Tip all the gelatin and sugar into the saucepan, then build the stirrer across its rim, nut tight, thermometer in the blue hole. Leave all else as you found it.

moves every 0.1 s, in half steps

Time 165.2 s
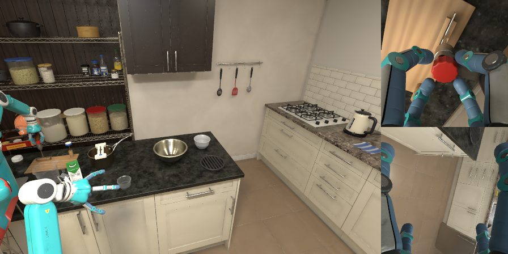C526 R421637387545563564588455483126t500427623i572500623m500572623r428500623e405662313 L234679550500600493400500498038t500526624i526500624m500474623r475500623e245586494

L500496500499382509500
L500498500500382510500
L498498499500384510500
L498498499499384509500
L500498500499382509500
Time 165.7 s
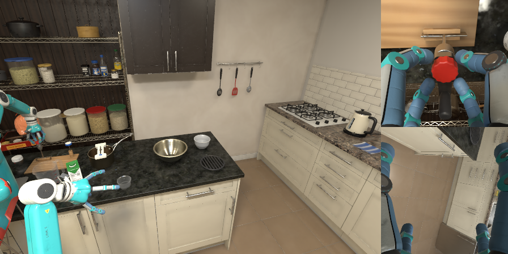C526 R421637387545562564588455483126t500427623i572500623m500572623r428500623e405662313 L234679550500600493448494415038t500526624i526500624m500474623r475500623e246586494

L500498500499390509500
L500498500498432506500
hold
L498498499
hold
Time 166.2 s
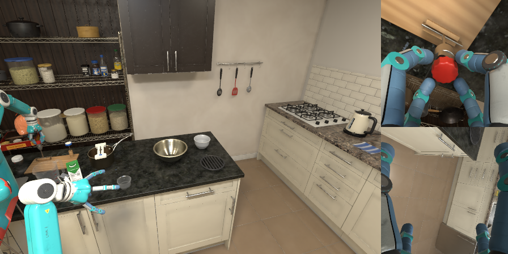C526 R421637387545563564588455483126t500427623i572500623m500572623r428500623e405662313 L234679550500600492498492400038t500526624i526500624m500474623r475500623e247586495

Lt500495500i494500500m500505500r505500500
L498498499501506498500t500494500m500506500
L498498499501520498500t500494500i494500500m500506500r506500500
L498498499501558496500t500494500i493500500m500506500r506500500
L498498499501596491500t500494500i493500500m500506500r506500500
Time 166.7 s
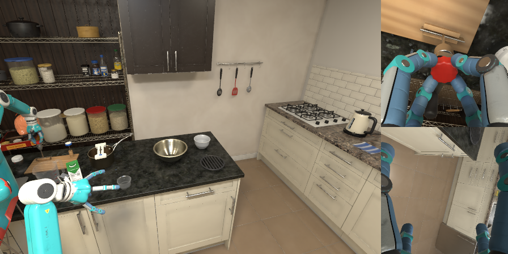C526 R421637387545563564588455483126t500427623i572500623m500572623r428500623e405662313 L234679550500600493467493406026t500519624i519500624m500480624r480500624e247586495

L498498499501614491500t500497499i495500498m500505498r505500498
L498500499501618491500t500491495i486500492m500514493r513500493
L498500499500618490500t500486491i478500486m500522487r521500487
L498498499500618490500t500484491i476500486m500524486r523500487
L500496500502618489500i477500487m500523487
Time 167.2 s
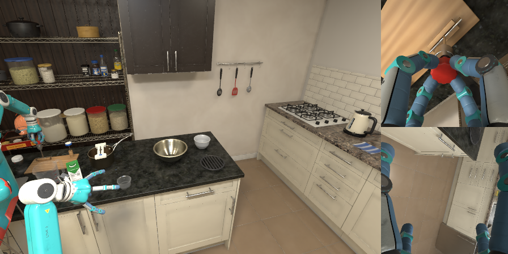C526 R421637387545563564588455483126t500427623i572500623m500572623r428500623e405662313 L233680550500600493401499488022t500517623i518500623m500482623r482500623e246586494

L500496500502618489500
L498496499501618491500
L498496499501616491500
L498496499501616491500e491504496
L500496500500618490500
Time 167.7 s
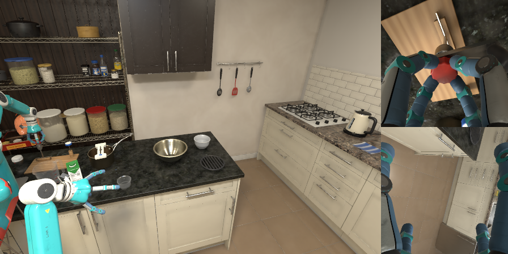C526 R421637387545563564588455483126t500427623i572500623m500572623r428500623e405662313 L233680550500600493437505577022t500517623i518500623m500482623r482500623e245586494

L500496500500618490500
L498496499501618491500
L498496499502618489500
L498496499501618488500
L498496499500618490500
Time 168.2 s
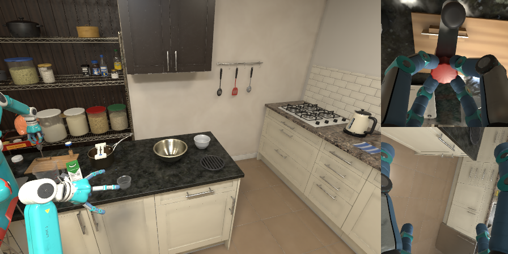C526 R421637387545563564588455483126t500427623i572500623m500572623r428500623e405662313 L233680550501600493553506585022t500517623i518500623m500482623r482500623e244587494

L498496499501616491500
L501496498502616489500
L501496498501618491500
L498496499501618491500
L498496499500618490500
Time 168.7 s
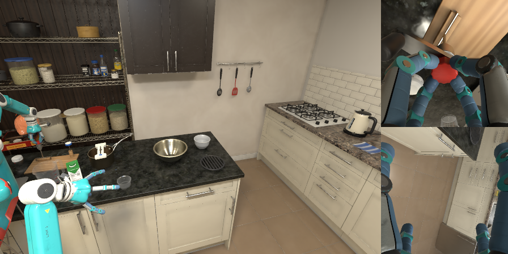C526 R421637387545563564588455483126t500427623i572500623m500572623r428500623e405662313 L233680550500600493600499490022t500517623i518500623m500482623r482500623e243587493

L500496500500618490500
L500496500501618491500
L498496499502618489500
L498496499501608491500
L500496500499568494500
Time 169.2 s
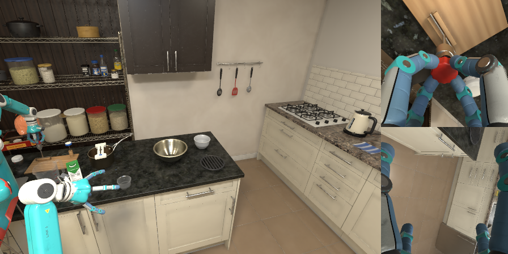C526 R421637387545563564588455483126t500427623i572500623m500572623r428500623e405662313 L233680550500600493541494409022t500517623i518500623m500482623r482500623e243587493

L500496500499524497500
L498496499
hold
hold
hold
L500496500499494502500t500492497i488500495m500512495r512500495
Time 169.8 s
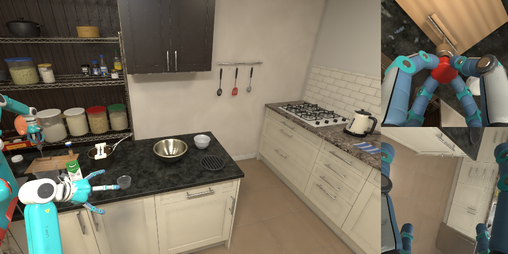C526 R421637387545563564588455483126t500427623i572500623m500572623r428500623e405662313 L233680550501600493537493407022t500517623i518500623m500482623r482500623e243587493

L500496500501480503500t500499500i499500500m500501500r501500500
L498496499501442506500t500501500i501500500m500499500r499500500
L498496499500402507500t500503500i503500500m500497500r498500500
L500496500499386509500t500504499i503500499m500497499r497500499
L501498498499384509500t500505499i506500499m500495499r495500499
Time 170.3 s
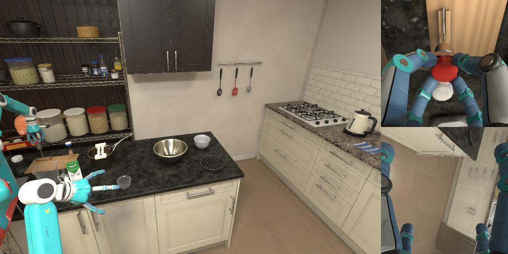C526 R421637387545562564588455483126t500427623i572500623m500572623r428500623e405662313 L233679550500600493591497459030t500521623i521500623m500478623r478500623e243587493

L501498498499382509500t500504500r495500500e497502501
L498498499499382509500r497500500
L498498499499382509500i501500500
L498498499498382511500t500501500
L500498500498384511500
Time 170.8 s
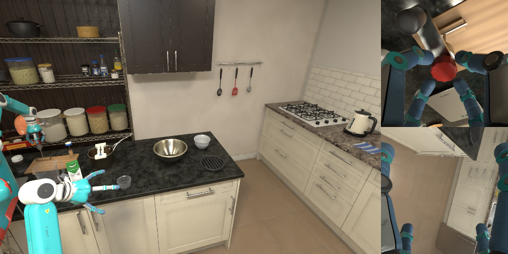C526 R421637387545563564588455483126t500427623i572500623m500572623r428500623e405662313 L233679550500600492577505564037t500525623i525500623m500475623r475500623e244587493

L500498500500384510500
L498498499500382510500
L498498499499382509500
L500498500499382509500
L500498500498382511500
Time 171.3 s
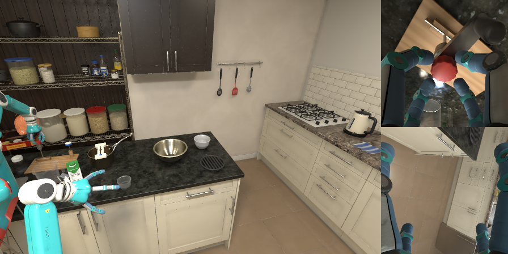C526 R421637387545563564588455483126t500427623i572500623m500572623r428500623e405662313 L234679550501600493475507597038t500525623i525500623m500475623r475500623e245587494

L498498499498382511500
L498498499500384510500
L500498500500384510500
L500498500499382509500
L498498499499382509500
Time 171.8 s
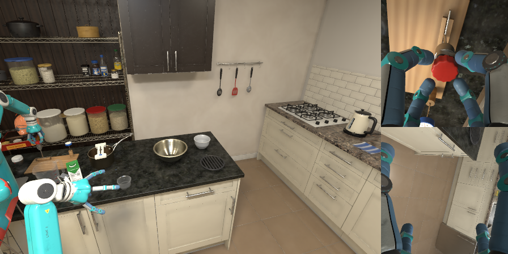C526 R421637387545563564588455483126t500427623i572500623m500572623r428500623e405662313 L233680550500600493402502520038t500525623i525500623m500475623r475500623e246586494

L498498499498382511500
L500498500499384509500e496502499
L500498500499384509500
L500498500499382509500
L497498498498382511500
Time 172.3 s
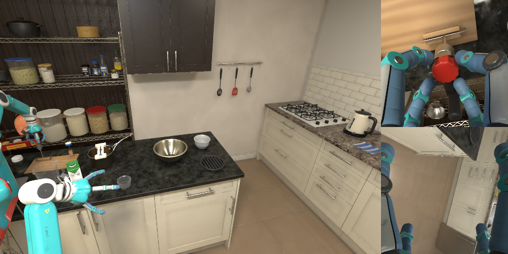C526 R421637387545562564588455483126t500427623i572500623m500572623r428500623e405662313 L233680550501600493431495428038t500525623i525500623m500474623r475500623e246586494

L498498499499382512500
L500496500500392510500
L500496500499432504500
L498498499
hold
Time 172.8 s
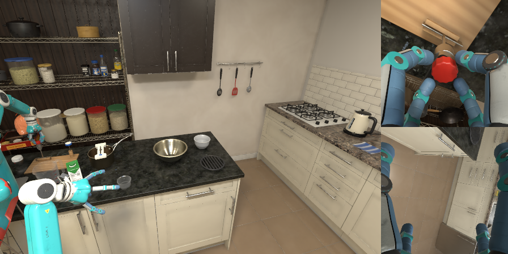C526 R421637387545563564588455483126t500427623i572500623m500572623r428500623e405662313 L233679550500600493499493400038t500525623i525500623m500474623r475500623e247586494

L498498499500500500500
L500498500
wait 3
L498498499500508500500t500495500i496500500m500504500r504500500
L498500499501520498500
L500500500502558494500t500495500i496500500m500504500r504500500
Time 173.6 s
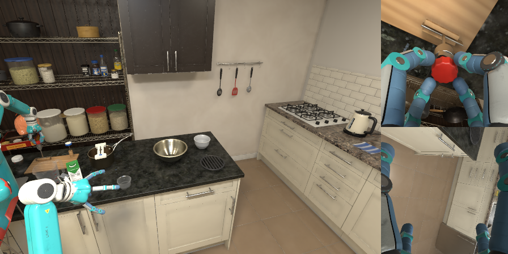C526 R421637387545563564588455483126t500427623i572500623m500572623r428500623e405662313 L233680550500600493492493401032t500522623i523500623m500477623r477500623e246586495

L500498500501596491500t500495500i496500500m500504500r505500500
L498498499501614491500t500495500i496500500m500504500
L500498500501618491500t500501500i496500500m500502500r499500500
L500498500501618491500t500501499i498500500m500499500r499500499
L500498500500618490500t500492497i492500497m500509497r511500496
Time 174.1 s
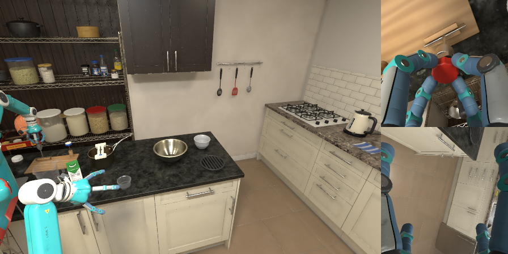C526 R421637387545562564588455483126t500427623i572500623m500572623r428500623e405662313 L233680550500600493410497456028t500521624i519500623m500479623r478500623e246586494

L499498502500616490500t500485493i485500492m500517492r520500491
L499498502502618489500t500482492i479500488m500523488r524500488
L498498499502618489500t500486493i482500490m500518491r519500491
L500496500501616491500
L500496500501618491500t500486493i482500490m500518490r519500490
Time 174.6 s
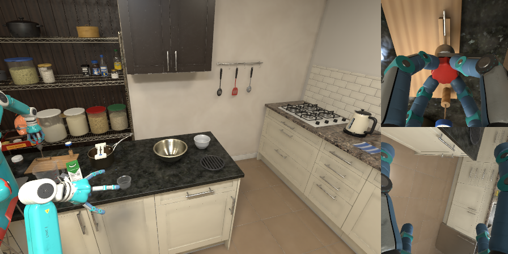C526 R421637387545562564588455483126t500427623i572500623m500572623r428500623e405662313 L233680550500600493415504552022t500517623i517500622m500482622r481500622e245587494

L498496499501618491500r520500490
L498496499500618490500
L500496500500616490500t500485492i481500489m500519489r521500489
L498496499502616489500m500520489
L499496497502618489500i480500489
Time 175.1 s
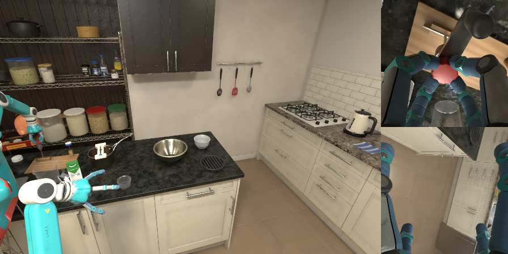C526 R421637387545563564588455483126t500427623i572500623m500572623r428500623e405662313 L233680550500600493521507598022t500517623i517500622m500482622r481500622e245587494

L499496497501618491500t500484492m501520489r522500488
L500496500501618491500e492504497
L500496500500618490500
L498496499500618490500
L498496499501616491500
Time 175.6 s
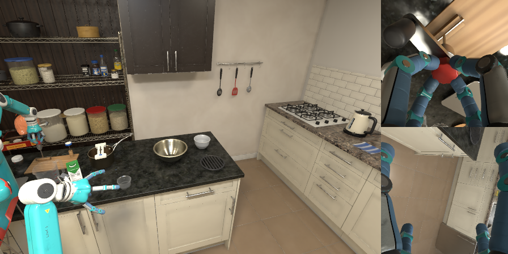C526 R421637387545563564588455483126t500427623i572500623m500572623r428500623e405662313 L233680550500600493597501523022t500517623i517500622m500482622r481500622e243587493

L498496499501618491500
L498496499501618491500
L500496500501618488500
L500496500501618488500
L500496500501610491500
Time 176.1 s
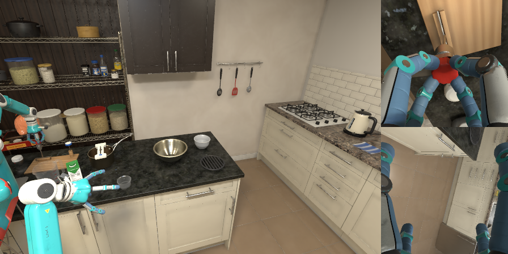C526 R421637387545563564588455483126t500427623i572500623m500572623r428500623e405662313 L233680550501600493563494423022t500517623i517500622m500482622r481500622e243588493

L498496499501568496500
L498496499m501520489
L500496500500504500500m501520489
Lm501520489
Li481500490m501520489
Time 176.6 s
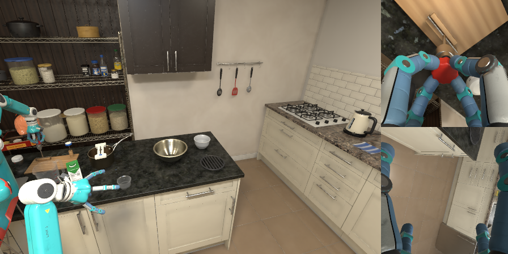C526 R421637387545563564588455483126t500427623i572500623m500572623r428500623e405662313 L233680550500600493537493407022t500517623i517500622m500482622r481500622e243588493

L498496499500498500500t500488494i485500493m501516492r517500492
L498496499500492500500t500496498i495500498m500506498r506500498
L498496499502480501500t500501500i501500500m500499500r499500500
L500496500501442506500t500502500i502500500m500498500r498500500
L500496500499404509500t500503500i503500500m500497500r497500500
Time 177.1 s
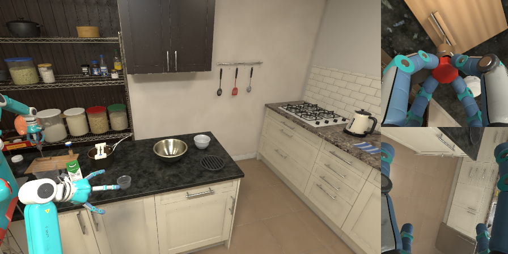C526 R421637387545562564588455483126t500427623i572500623m500572623r428500623e405662313 L233680550500600493557494418026t500519623i519500623m500480623r479500623e243587493

L500498500499386509500t500504500i504500500m500496500r497500500
L499498497499382509500t500505500i505500500m500495500r496500500
L499498497499382509500
L498498499499384509500m500498500r498500500
L500498500499382509500i502500500
